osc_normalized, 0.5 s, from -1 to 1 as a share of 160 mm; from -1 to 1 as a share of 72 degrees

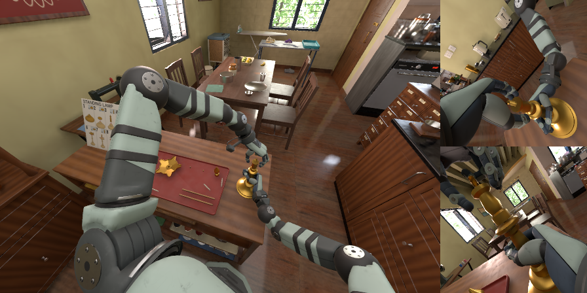R 524 162 956, 17 99 -2, 99 -17 2, 0, tips 13 39 102, 18 42 105, 4 36 102, -10 38 102. L 515 127 1064, -1 1 -100, -25 97 2, 39, tips 12 -13 105, 20 -65 105, 5 -65 105, -9 -34 55. Base. Head 33 46. Camera 123 45 1549, 58 37 -72, 54 -84 0

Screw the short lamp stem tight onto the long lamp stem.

[-0.001, 0.002, 0.000, 0.000, 0.000, 0.000, 1.00, 0.007, 0.000, 0.000, 0.000, 0.000, 0.000, 0.000, 0.000, 0.000, 0.000, 0.000, 0.000, 0.001, 0.008, -0.001, 0.000, -0.006, 0.776, 0.04, 0.000, 0.000, 0.000, 0.000, 0.000, 0.000, 0.000, 0.000, 0.000, 0.000, 0.000, 0.000, 0.000, 0.000, 0.000, 0.000, 0.000]
